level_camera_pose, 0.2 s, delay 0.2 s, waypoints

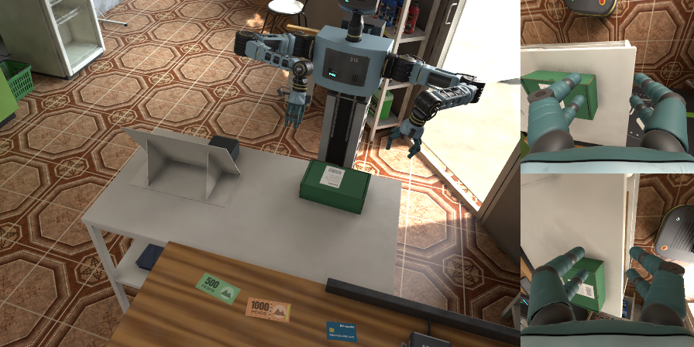R 159 993 1373, -12 94 -32, 33 34 88, 59, tips 19 -38 131, 19 38 131, -19 37 131, -19 -37 131. L 559 982 1198, -17 98 6, 92 18 -35, 69, tips 19 43 131, 19 -43 131, -19 -43 131, -19 43 131. Base. Camera 2022, 1 68 73, 100 -2 0
R540748593488594468533534588059t500500500i500500500m500500500r500500500 L640746549483598506592518465069t500500500i500500500m500500500r500500500 B500500500

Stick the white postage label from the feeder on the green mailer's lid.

R532747602488594468534534588059 L647744553484599506592517465069
